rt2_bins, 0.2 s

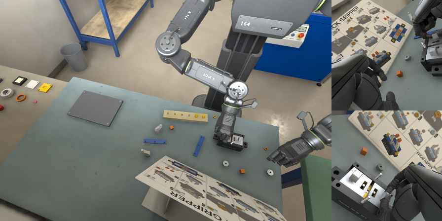R 515 -33 39, 6 2 -100, 100 -4 5, 3, tips 14 27 90, 15 48 92, 5 38 53, -9 35 47, -18 35 42. L 564 132 80, 13 -18 -97, -68 70 -22, 13, tips 14 -21 91, 14 -58 91, 5 -37 63, -8 -34 55, -18 -33 50. Base. Camera 855 -162 677, -52 -17 -84, -30 95 -1

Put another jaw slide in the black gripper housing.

0 128 128 128 128 128 128 255 128 127 129 128 130 129 128 128 128 128 128 128 128 128 128 128 128 128 128 128 128 213 128 128 128 128 128 128 128 128 128 128 128 128 128 128 128 128 128 128
